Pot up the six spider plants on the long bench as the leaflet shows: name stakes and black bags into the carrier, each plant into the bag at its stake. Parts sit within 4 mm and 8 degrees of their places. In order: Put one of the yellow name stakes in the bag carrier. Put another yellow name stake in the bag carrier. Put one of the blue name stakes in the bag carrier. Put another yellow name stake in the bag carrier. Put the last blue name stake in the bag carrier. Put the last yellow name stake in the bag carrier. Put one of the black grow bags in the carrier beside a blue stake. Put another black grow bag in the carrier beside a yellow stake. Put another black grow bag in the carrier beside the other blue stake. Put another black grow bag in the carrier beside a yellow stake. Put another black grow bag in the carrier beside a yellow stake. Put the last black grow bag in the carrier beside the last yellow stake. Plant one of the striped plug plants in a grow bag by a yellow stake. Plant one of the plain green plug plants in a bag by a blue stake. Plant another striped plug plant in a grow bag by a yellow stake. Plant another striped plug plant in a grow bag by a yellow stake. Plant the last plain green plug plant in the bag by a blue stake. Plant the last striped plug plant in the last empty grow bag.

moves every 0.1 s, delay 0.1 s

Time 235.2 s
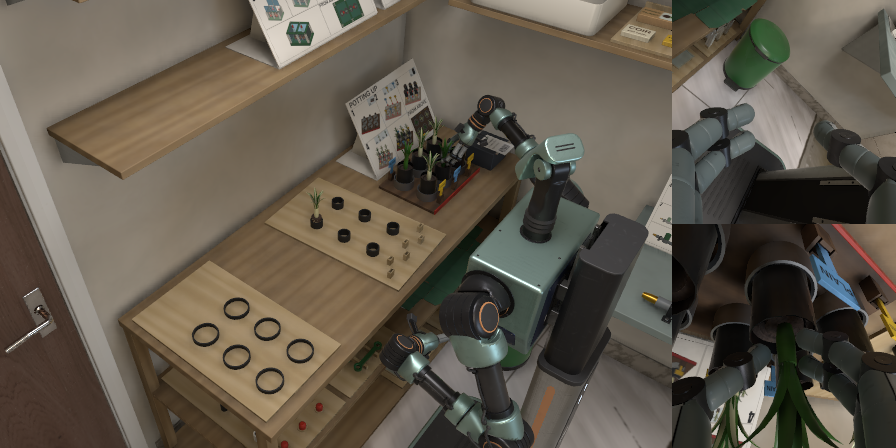C541 R592819699446584495504497400021t500480645i512518646m488519647e657788632 L570845525558553562577440479044t500531645i512470647m488470647e594823436

hold
hold
R509492499
R519485500
R529478501
R534472500
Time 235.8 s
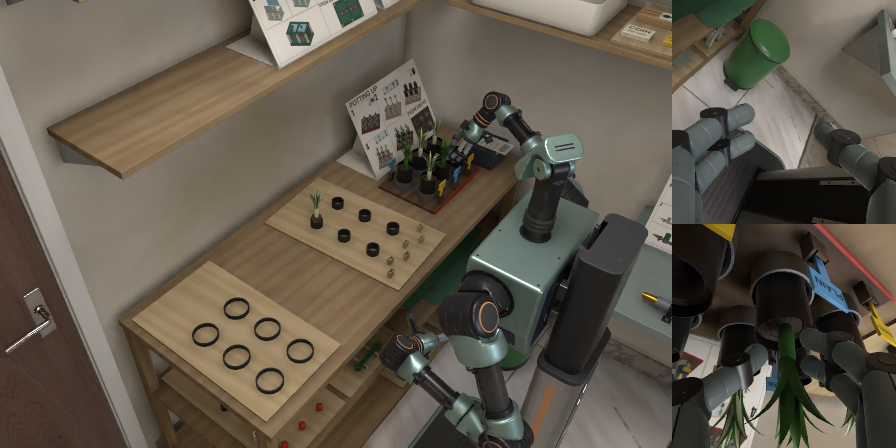C541 R597815699446584495504497400024t500479645i512520646m488520647e661785632 L570845525558553562577440479044t500531645i512470647m488470647e594823436

R530470499
R521472497500500499500
R508475495500501499500
R497476492500501499500
R484476489500502498500
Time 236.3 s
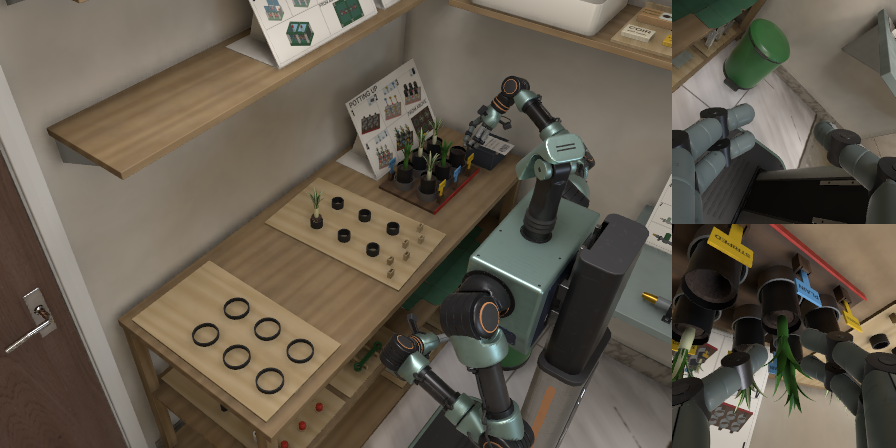C541 R608801698447585496503497400024t500479645i512520646m488520647e672775632 L570845525558553562577440479044t500531645i512470647m488470647e594823436

R471477485499503498500
R459481481499503498500
R453486479500504498500
R450492478500504499500
R449497476500504499500
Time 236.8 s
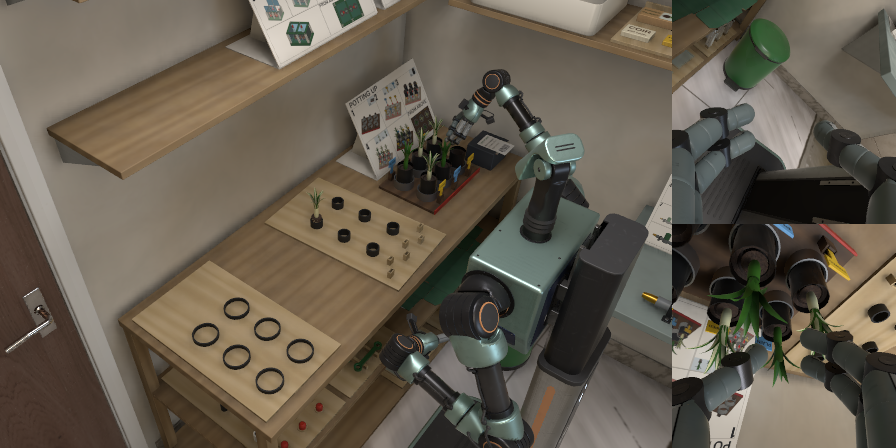C541 R589791690450587498497496400024t500479645i512520646m488520647e660780635 L570845525558553562577440479044t500531645i512470647m488470647e594823436

R450501475501504499500
R450504475501505500500
R452508475501505501500
R452510474501504501500
R452512474501504501500
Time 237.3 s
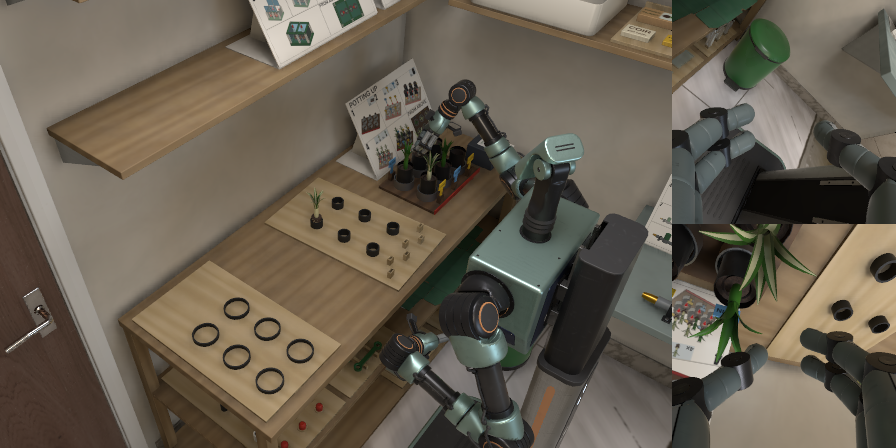C541 R561794677451587504488497401024t500479645i512520646m488520647e636791632 L570845525558553562577440479044t500531645i512470647m488470647e594823436

R454513474501504501500
R454515474501504501500
R454516474501504502500
R454516473501504502500
R456516473501504501500
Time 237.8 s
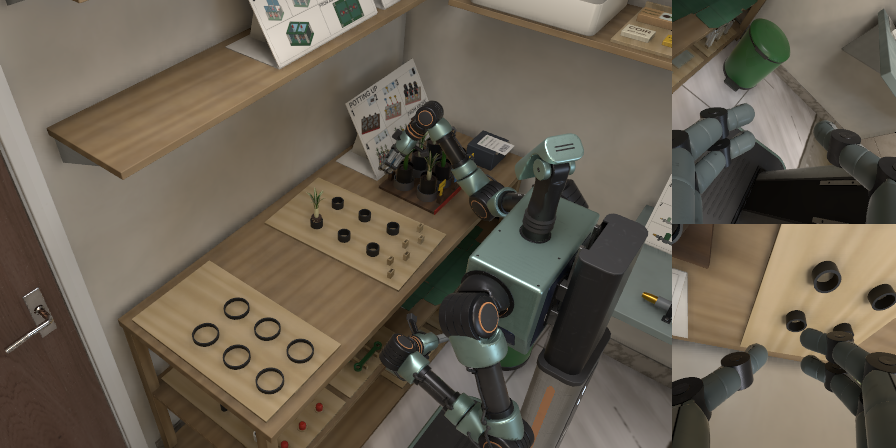C541 R534803663449586509481498402024t500479645i512520646m488520647e613801619 L570845525558553562577440479044t500531645i512470647m488470647e594823436

R456517473501504501500
R456517473502504502500
R457517473501503502500
R456517473501503501500
R458516474501503501500
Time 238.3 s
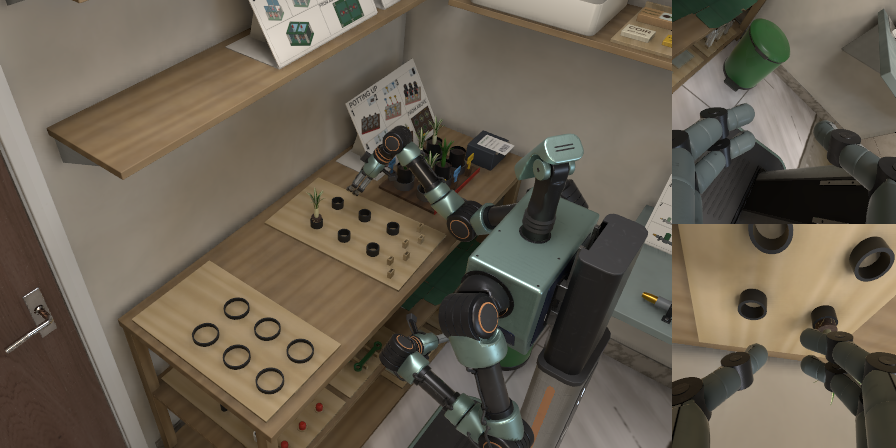C541 R509813649448584513474499403024t500479645i512520646m488520647e594805601 L570845525558553562577440479044t500531645i512470647m488470647e594823436

R462515475501503501500
R470512480
R480507487500501500500
R491503494
hold
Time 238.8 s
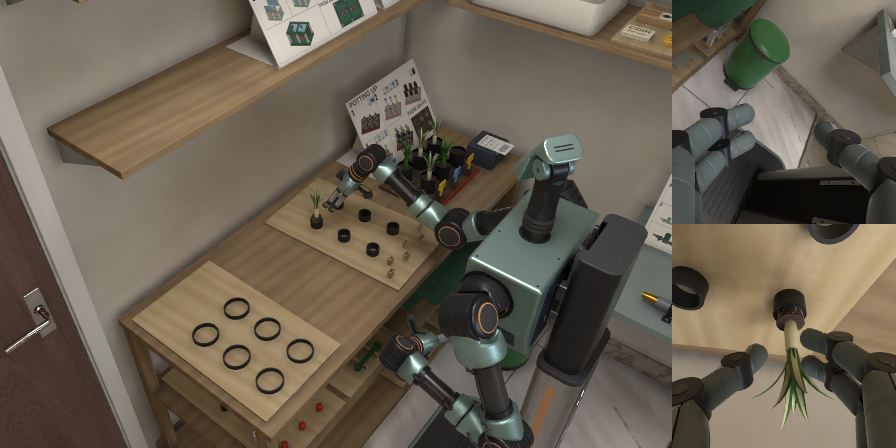C541 R492820639449584516471500404024t500479645i512520646m488520647e584802589 L569845525558553562577440479044t500531645i512470647m488470647e594823436

hold
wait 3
R501499501
hold
R501499501
hold
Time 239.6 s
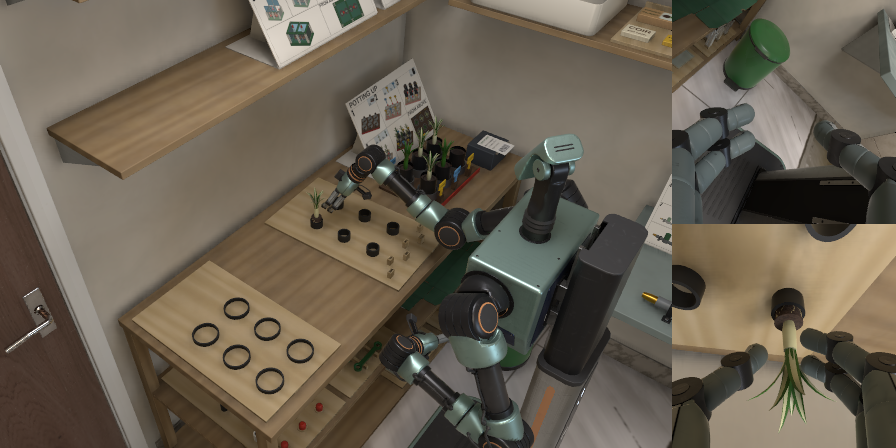C541 R492820639448584516471500404024t500479645i512520646m488520647e583802589 L570845525558553562577440479044t500531645i512470647m488470647e594823436

hold
R497501498
R492505497500500501500t500504499i500498499m500497499
R489507499t500502500i500498500m500498500
R489509502t500503499m500498499
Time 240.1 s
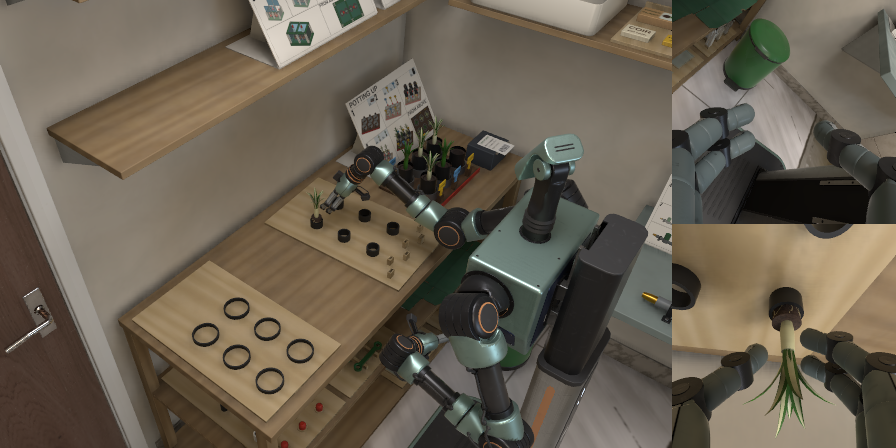C541 R490821639448584516471500404023t500480645i512520646m488520646e583801589 L570845525558553562577440479044t500531645i512470647m488470647e594823436

R489509503t500500501m500499500
R489510503t500502500i500499500m500498500
R489508503i500497500
R491507502t500505500i500496500m500496500
R496503501i500496500m500496500
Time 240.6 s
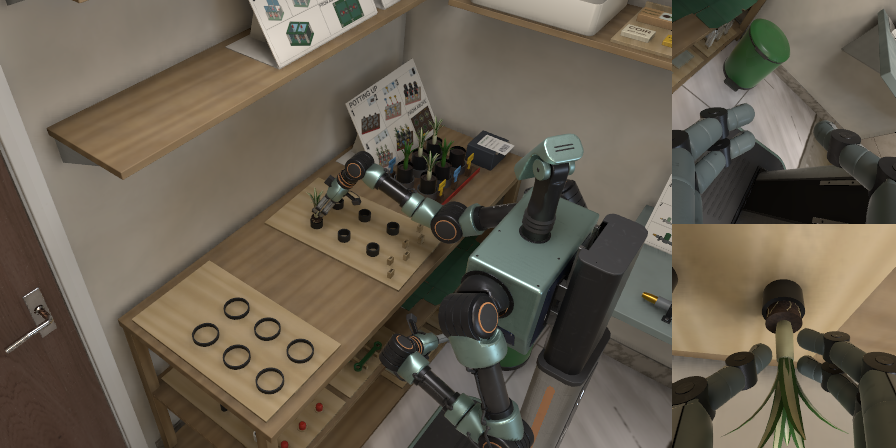C541 R484827640448584516471500404018t500483645i512517646m488517646e580797591 L570845525558553562577440479044t500531645i512470647m488470647e594823436

R500500500t500504500i500496500m500496500
Rt500505500i500496500m500496500
Rt500505500i500496500m500496500
Rt500499500i500498500m500501500
Rt500503498i500498499m500498499
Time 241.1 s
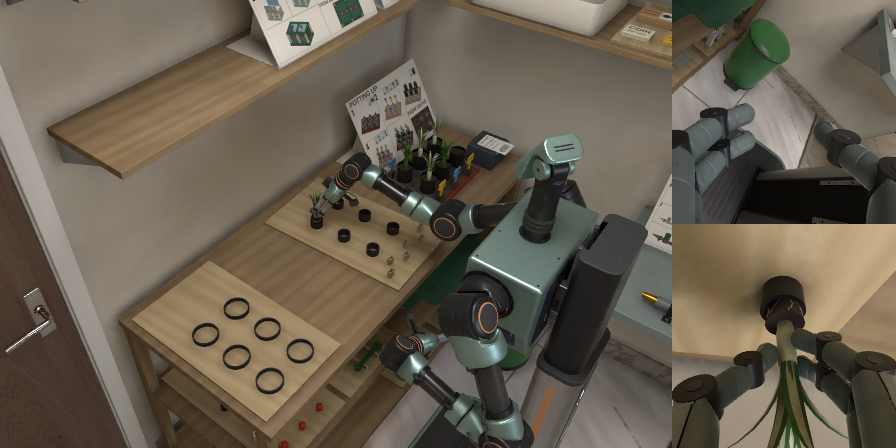C541 R482828641448584516471500404008t500488646i512513647m488513647e579796591 L570845525558553562577440479044t500531645i512470647m488470647e594823436

Rt500507497i500496498m500495498
Rt500510496i500494498m500493498
R501497500i500494498
R501489500i500493498m500493498
R501480500
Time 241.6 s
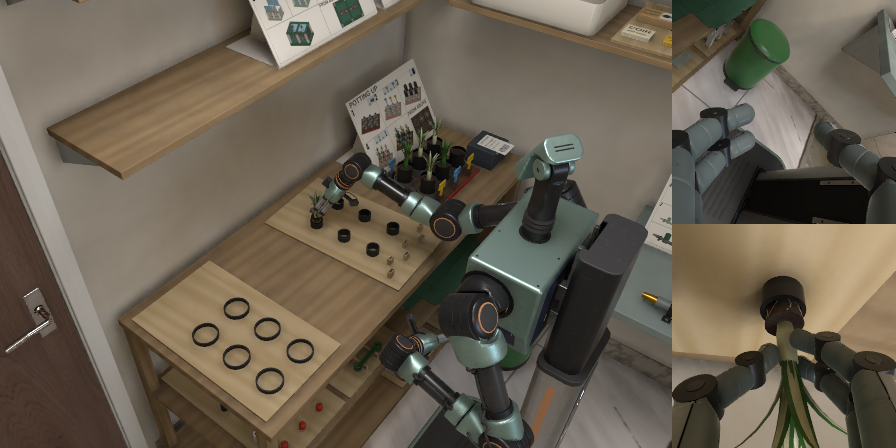C541 R482828641448584516471500404006t500489645i512512647m488512646e579795591 L570845525558553562577440479044t500531645i512470647m488470647e594823436

R501474500
R503470501
R508469505
R515469511
R524470519
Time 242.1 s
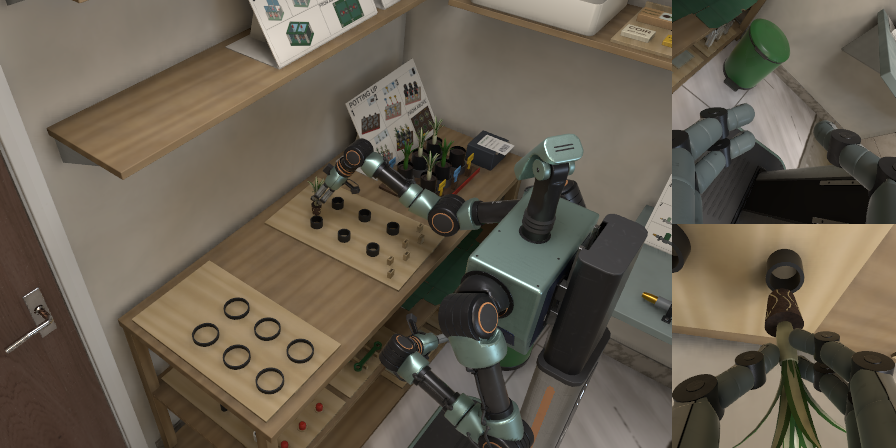C541 R484814642448584516471500404006t500489645i512512647m488512647e578792593 L569845525558553562577440479044t500531645i512470647m488470647e594823436

R532469526
R537473529
R539475531500501499500
R540478531
R540479531
